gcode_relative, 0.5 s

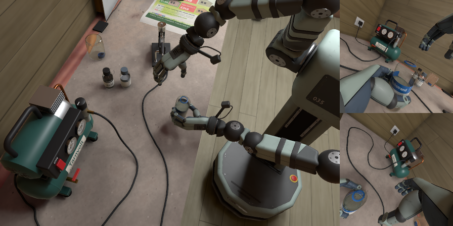R 383 -449 1094, 2 -3 -100, 88 -47 3, 70, tips 13 -2 104, 18 80 105, 3 81 105, -11 81 102. L 386 -398 975, -33 -92 -18, -94 34 -1, 41, tips 13 -10 104, 17 -63 105, 4 -64 105, -10 -64 102. Camera 838 -140 1747, -45 -30 -84, -62 78 5

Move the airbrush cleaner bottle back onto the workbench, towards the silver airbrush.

T1 G91 G1 X1.8 Y51.5 Z-9.3 A1.1 B1.2 C4.9 S69.7
T2 G91 G1 X0.0 Y0.0 Z0.0 A0.0 B0.0 C0.0 S25.2
